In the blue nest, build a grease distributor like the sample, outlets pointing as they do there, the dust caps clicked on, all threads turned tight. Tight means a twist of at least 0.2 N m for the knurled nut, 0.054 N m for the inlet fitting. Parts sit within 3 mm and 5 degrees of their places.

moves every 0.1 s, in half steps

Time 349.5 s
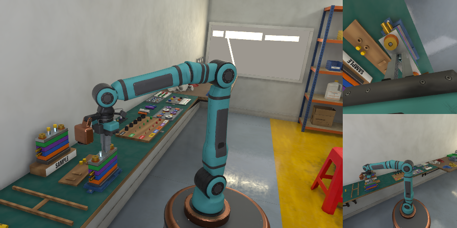C518 R442629499500600500577500437010

R500498500500634500500
R500498500500634500500
R500498500500632500500
R499498502502632501500
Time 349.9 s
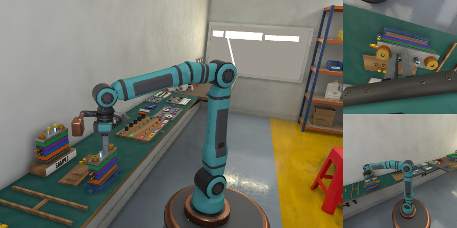C518 R443629499500600500507500400010

R500498502502632502500
R500498502502632502500
R501498502501632502500
R499498503500632500500
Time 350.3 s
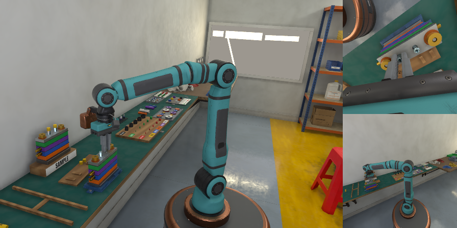C518 R443629499500600500433500425010

R500498503500632500500
R500498503500632500500
R499498502500632500500
R500498502500634500500
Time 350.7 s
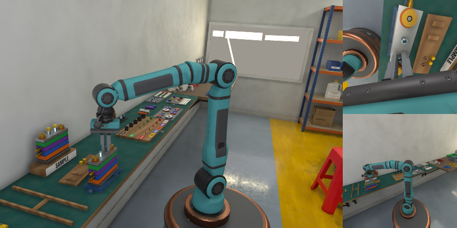C518 R442629499500600500400500496010

R500498502500634500500
R500498502500626500500
R501498502500588500500
hold
